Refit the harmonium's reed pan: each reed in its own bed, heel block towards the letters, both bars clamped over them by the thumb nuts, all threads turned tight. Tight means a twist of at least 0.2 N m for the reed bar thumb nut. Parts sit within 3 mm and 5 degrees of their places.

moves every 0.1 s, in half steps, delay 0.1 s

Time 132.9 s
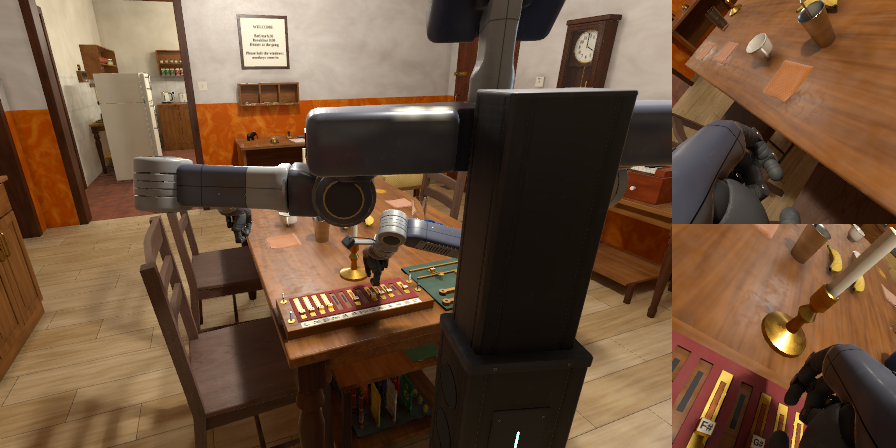C521 R534631487500600502489498599013t518527606i518567608m506544573r490540565l479539559e612604454 L437608504500600500491500400014t518474607i517433608m507456574r490460566l479461559e433538402

R607500569500540500500e548512483
R607500569500540500500e541508484
R607500569499540498500e536504487
R608498570499540498500e530500492
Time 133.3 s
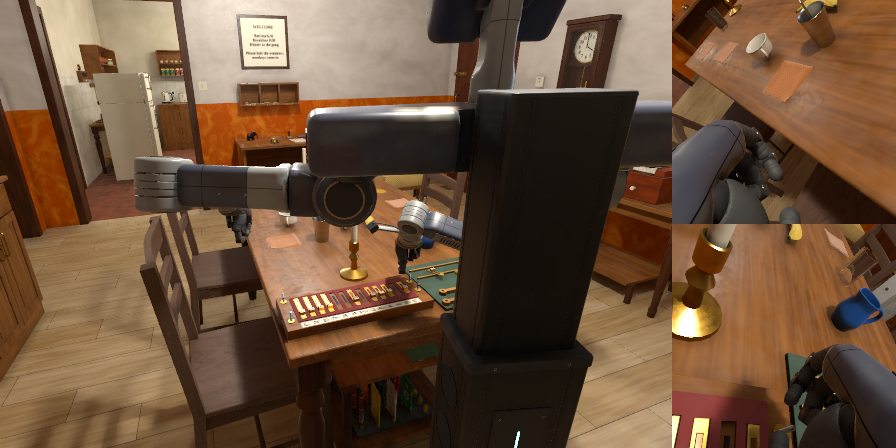C521 R554631501500600502516498599013t517527606i518567608m506543574r490540566l479539559e620606451 L437608504500600500491500400014t518474607i517433608m507456574r490460566l479461559e434538402

R608498570500540500500e528498496
R607498569500540500500e526494502
R607500569502540499500e523490508
R607500569502540499500e519486514
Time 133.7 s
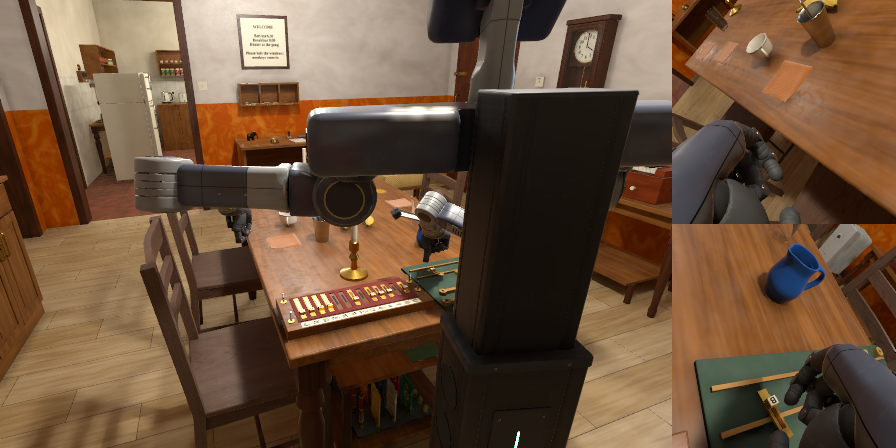C521 R578631517500600501545499589013t517527606i518567608m506543574r490540566l479539559e627606449 L437608504500600500491500400014t518474607i517433608m507456574r490460566l479461559e433538402

R607498569500540500500e517482523
R607498569500538500500e515478526
R607498569500538500500e513474532
R607498569500540500500e512468537
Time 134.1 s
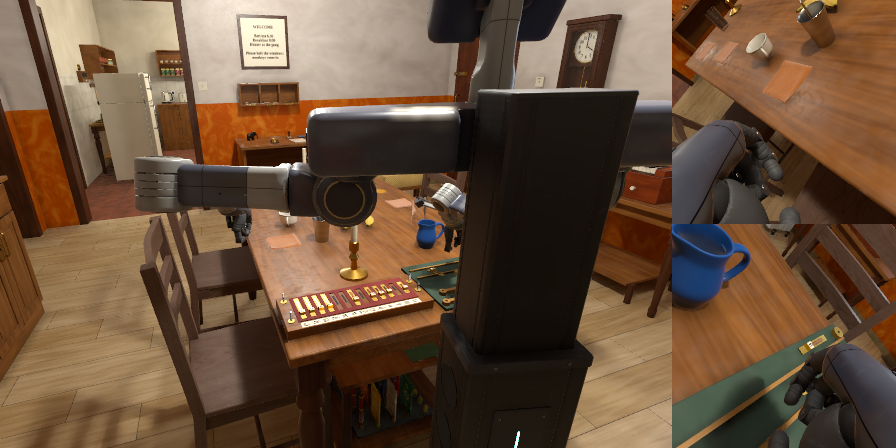C521 R602631533501600500570500571013t517527606i518567608m506543574r490540566l479539559e631602453 L437608504500600500491500400014t518474607i517433608m507456574r490460566l479461559e434538402

R607498569502540499500e507462542
R606498567502540499500e505456545
R599504562502536499500e498452547
R586512555503532501500
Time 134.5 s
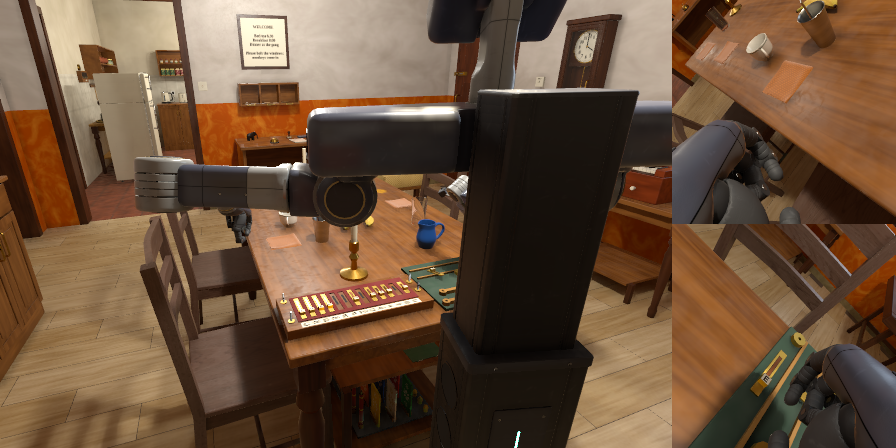C521 R626631548500600500589500546013t517527606i518567608m506543574r490540566l479539559e633593463 L437608504500600500491500400014t518474607i517433608m507456574r490460566l479461559e434538402

R560526538503522501500
R534540520502512499500
R516538507
R503526501
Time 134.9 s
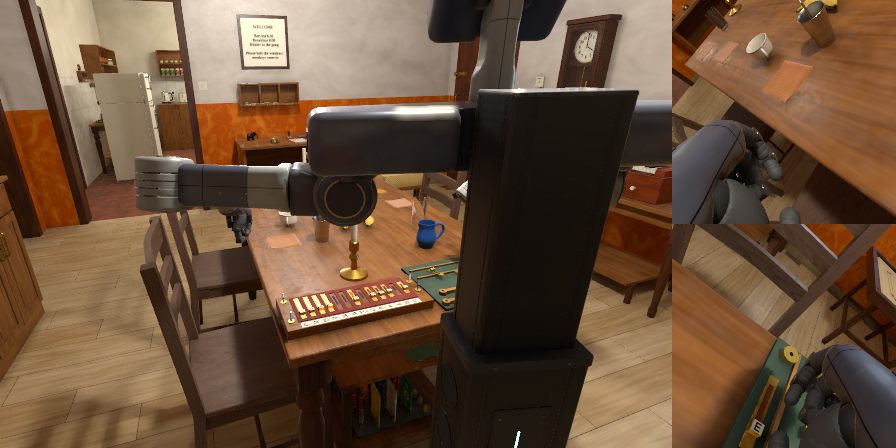C521 R637639556500600500594500533013t517527606i517567608m506543574r490540566l479539559e630586470 L437608504500600500491500400014t518474607i517433608m507456574r490460566l479461559e434538402

R499514498
R501504497500500500500
hold
hold
hold
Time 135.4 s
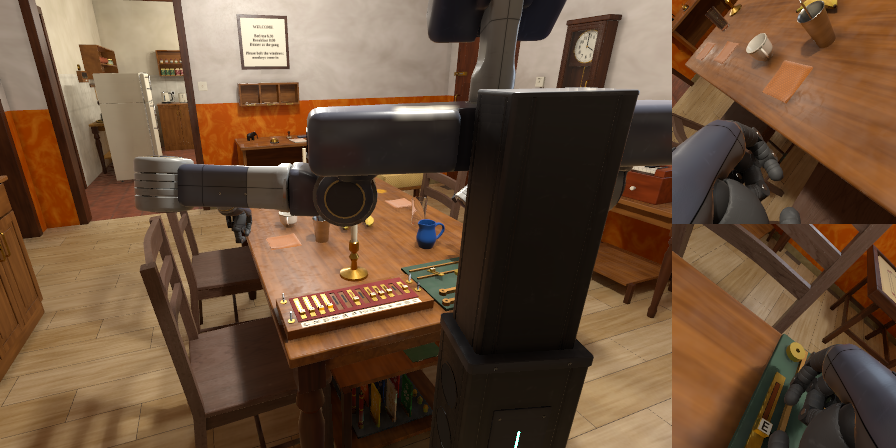C521 R637641556500600500594500533013t517527606i517567608m506543574r490540566l479539559e630586470 L437608504500600500491500400014t518474607i517433608m507456574r490460566l479461559e434538402

hold
R499512498
R497524499i500499499
R497530499t500503499i500497498m500500499l500501499
R500528500501500502500t500502500i500498500m500501500l500501500
